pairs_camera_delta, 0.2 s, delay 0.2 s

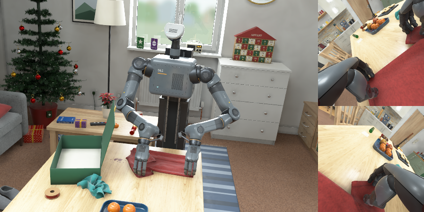R -83 339 1695, -7 94 34, -17 32 -93, 33, tips 17 22 123, 26 71 124, 6 72 124, -15 72 121. L 155 344 1723, -8 94 34, 17 -32 93, 30, tips 17 -24 123, 26 -70 125, 6 -70 124, -15 -70 121. Base. Camera 917, 7 -94 -34

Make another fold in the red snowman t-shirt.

R: position x=+0 y=+6 z=+3 thumb thumb_x=+0 thumb_y=+0 thumb_z=+0 index index_x=+0 index_y=+0 index_z=+0 middle middle_x=+0 middle_y=+0 middle_z=+0 ring ring_x=+0 ring_y=+0 ring_z=+0 | L: position x=-1 y=+7 z=+2 grip=+1 thumb thumb_x=+0 thumb_y=+0 thumb_z=+0 index index_x=+0 index_y=+0 index_z=+0 middle middle_x=+0 middle_y=+0 middle_z=+0 ring ring_x=+0 ring_y=+0 ring_z=+0
